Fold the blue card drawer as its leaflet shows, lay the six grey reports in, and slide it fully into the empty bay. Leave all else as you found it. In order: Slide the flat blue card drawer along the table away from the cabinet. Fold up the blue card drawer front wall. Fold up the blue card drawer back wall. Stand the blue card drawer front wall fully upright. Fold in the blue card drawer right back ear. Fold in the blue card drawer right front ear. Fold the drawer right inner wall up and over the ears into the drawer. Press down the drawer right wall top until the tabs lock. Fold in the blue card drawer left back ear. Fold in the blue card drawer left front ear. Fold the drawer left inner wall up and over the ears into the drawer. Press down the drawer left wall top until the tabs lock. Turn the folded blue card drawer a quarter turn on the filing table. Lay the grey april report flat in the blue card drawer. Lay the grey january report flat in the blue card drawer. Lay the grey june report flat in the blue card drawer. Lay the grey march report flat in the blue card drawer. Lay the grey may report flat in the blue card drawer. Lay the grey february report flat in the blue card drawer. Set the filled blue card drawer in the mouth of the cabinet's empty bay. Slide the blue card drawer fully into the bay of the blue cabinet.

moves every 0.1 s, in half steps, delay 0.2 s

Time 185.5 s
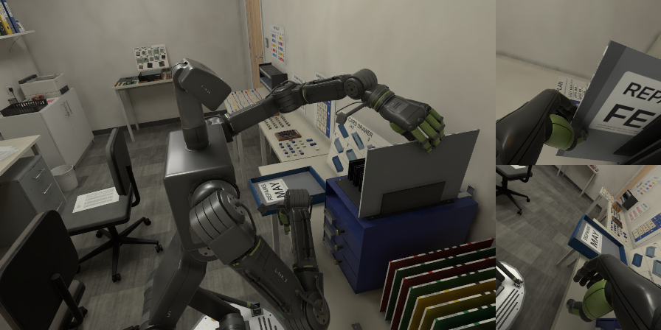C530 R519680442500600500486500599032t515523624i521570626m504571625r487571622l473573609e520665352 L603591407561578486484529594009t515466625i521441626m504441626r487439621l472438609e529580495

L497498498516500502500t500499499i500504499m500501499r500507500l500507500
L497498498516500502500t501492497i500503498m500502498r500501500l500507500
L497498500513500503500t502485494i500505497m500503497r500501499
L497496500513500503500t502481493i500507497m500504498r500502499
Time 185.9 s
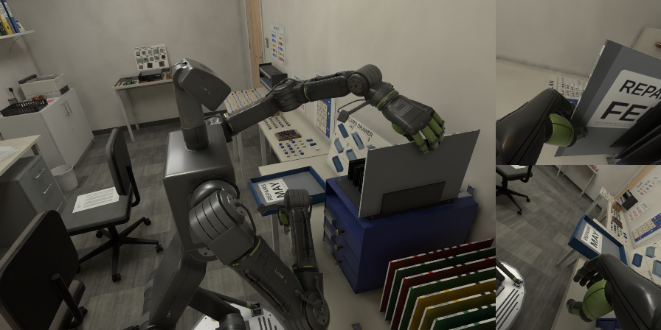C530 R518680441500600500486500599032t515523624i521570626m504571625r487571622l473573609e520665352 L603591407559581497484516597003t515464625i521447626m504445626r487444622l472444609e529576490

L497496500514500501500t502483494r501502499e496480476
L496496499512500501500i499509496m500505498
L496496499507498501500
hold
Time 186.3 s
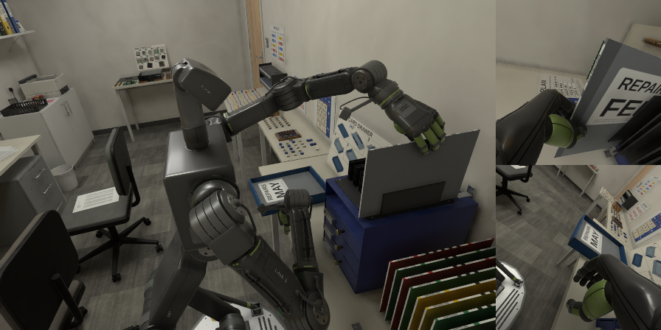C530 R519680442500600500486500599032t515523624i521570626m504571625r487571622l473573609e520665352 L603591407557582505484505599000t515461624i521446625m504445625r487445621l472449609e529573484

L498496503500500500500
hold
hold
hold
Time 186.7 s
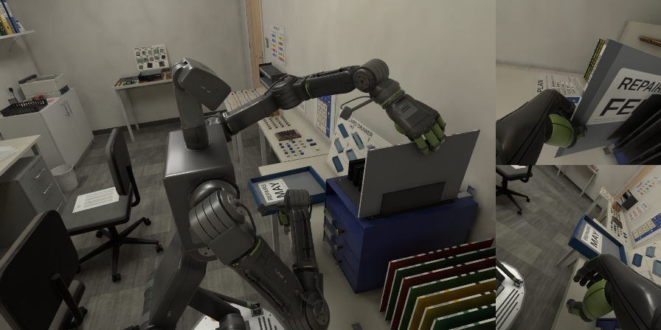C530 R518680441500600500486500599032t515523624i521570626m504571625r487571622l473573609e520665352 L603591407557582508483501599000t515461624i521446625m504446625r488445621l472449609e529572483

hold
hold
L496494502
hold
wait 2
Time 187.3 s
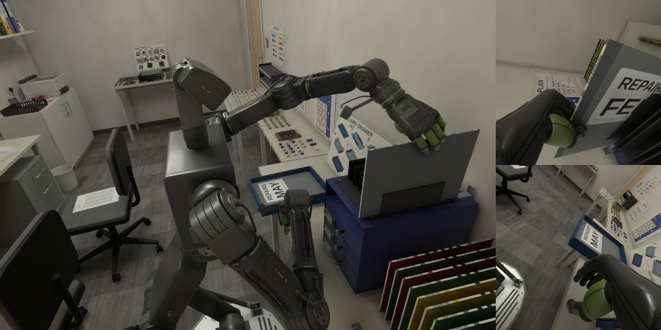C530 R518680441500600500486500599032t515523624i521570626m504571625r487571622l473573609e520665352 L603591407557582508483502599000t515461624i521446625m504446625r488445621l472449609e529572483

L494488501e498488493
L494474501503500500500e491476485
L497442500e486464469
L497414500e483460454
L494400501500500500500e480462441
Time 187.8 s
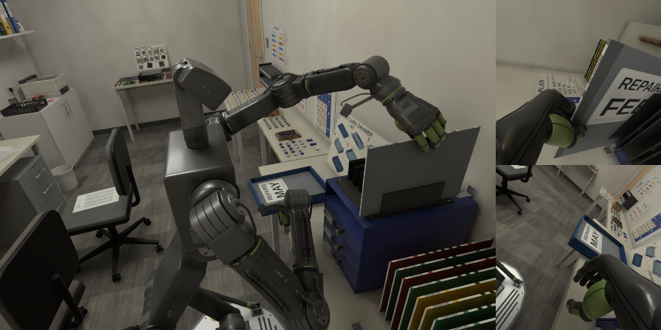C530 R519680441500600500486500599032t515523624i521570626m504571625r487571622l473573609e520665352 L603589407557582509483501599000t515461624i521446625m504446625r488445621l472449609e527569482

L494406505e476466436
L485432529e485476486
L475458559
L467480588501498498500t500485494i500509497
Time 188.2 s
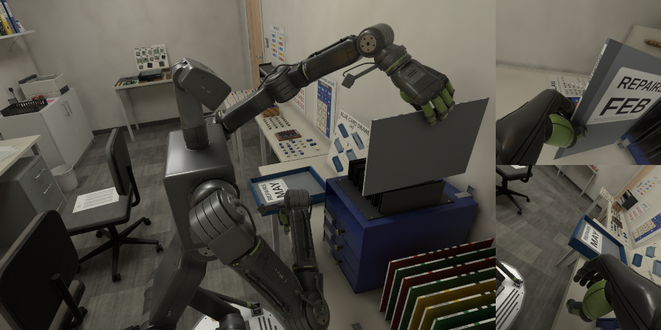C530 R518680441500600500486500599032t515523624i521570626m504571625r487571622l473573609e520665352 L603569407556582509483500599000t516461624i521446625m504446625r488445621l472449609e523561470

L462496602503500500500
L458502604502500501500
L457502598502500501500e476508603
L458502597e471510596
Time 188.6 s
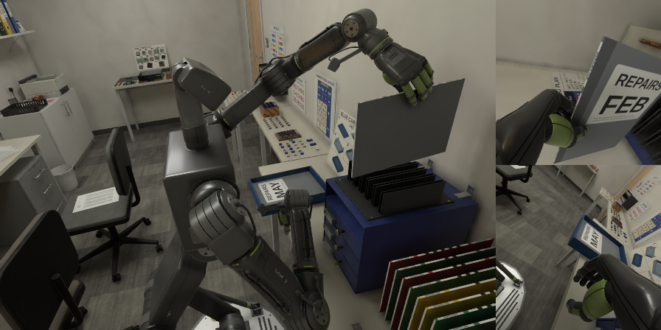C530 R519680442500600500486500599032t515523624i521570626m504571625r487571622l473573609e520665352 L597565424557582510483499599000t516461624i521445626m504446625r488446621l472449609e521559489

L458502597502500501500e470518588
L459502599e468520581
L460502601502500501500e462518575
L460504598503500502500e459520569
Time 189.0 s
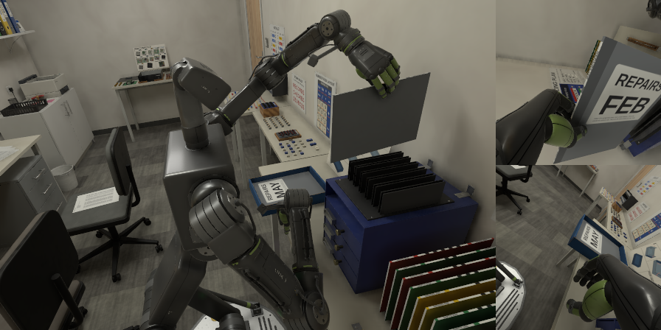C530 R518680442500600500486500599032t515523624i521570626m504571625r487571622l473573609e520665352 L588566446557581511483499599000t516461624i522445626m504446625r488446621l472449609e515562511

L458510594e459526567
L458518587503500502500e457528563
L458528581e454532560
L457538575504500501500e450538558
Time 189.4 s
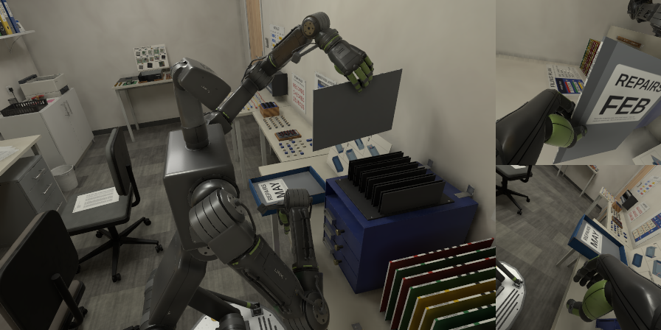C530 R518680442500600500486500599032t515523624i521570626m504571625r487571622l473573609e520665352 L580568468557582512483497599000t516461624i522445626m504446625r488446621l472449609e506567528

L455548569506500502500e448540554
L453558565506498502500
L454564560506498502500
L453568557506500502500
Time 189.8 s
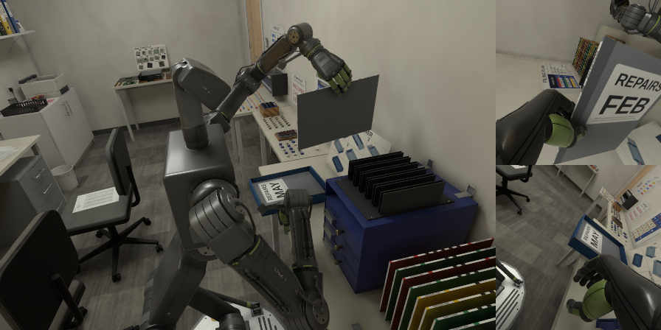C530 R518680442500600500486500599032t515523624i521570626m504571625r487571622l473573609e520665352 L570577486556582514483494598000t516461624i522445626m504446625r488446621l472449609e494575542

L452570556506500502500
L452570556505498504500
L452568556505498504500t499486495i499510496
L452568556506500502500
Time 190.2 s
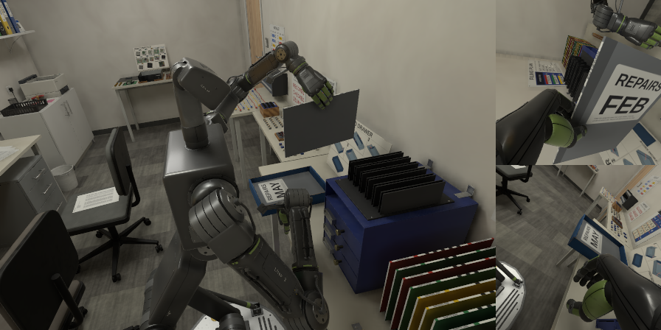C530 R518680442500600500486500599032t515523624i521570626m504571625r487571622l473573609e520665352 L560592500555581518482490598000t516461624i522445626m504446625r488446621l472449609e480586552

L452570556506500502500
L452570556506500502500
L452570556506500502500
L452570556506500502500
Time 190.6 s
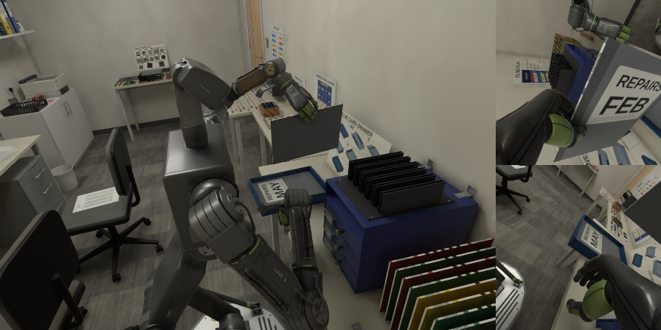C530 R518680442500600500486500599032t515523624i521570626m504571625r487571622l473573609e520665352 L550609513554581522482486597000t516461624i522446625m504446625r488446621l472449609e462595557

L452570556508500503500
L452568556506498502500
L453570557506498502500e429512488
Re502502504 L454568556506500502500e438514485
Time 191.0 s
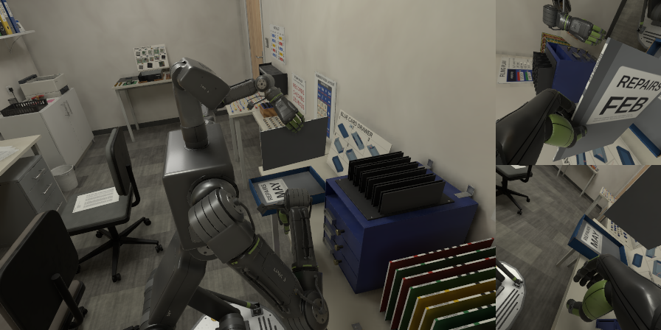C530 R518680442500600500486500599032t515523624i521570626m504571625r487571622l473573609e520665352 L539625527553581526482481597000t516461624i522446625m504446625r488446621l472449609e444600556

L457564553506500502500
L471536531
L489510507
Lt499485494m501505497
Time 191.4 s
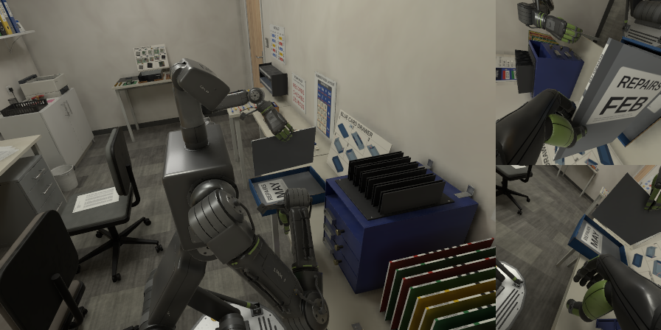C530 R518680442500600500486500599032t515523624i521570626m504571625r487571622l473573609e520665352 L529641540552580529481477596000t516461624i522446625m504446625r488446621l472449609e430603553

hold
hold
hold
hold
